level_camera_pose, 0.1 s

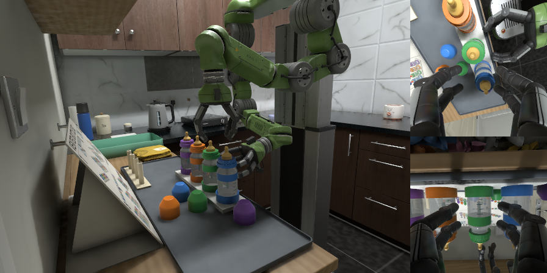R 57 277 747, -84 28 -46, 48 0 -88, 65, tips 19 -41 147, 18 40 147, -18 41 147, -18 -41 146. L 25 152 685, 0 100 0, 99 0 14, 56, tips 19 36 146, 18 -36 147, -18 -36 146, -18 36 146. Base. Camera 354, -1 22 98, 100 5 0
R514569437416528454548500412065t500500500i500500500m500500500r500500500 L506538421500600500599500514056t500500500i500500500m500500500r500500500 B500500500

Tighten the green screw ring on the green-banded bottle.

R514569437415528454548500412065 L505538423500600500580500560056
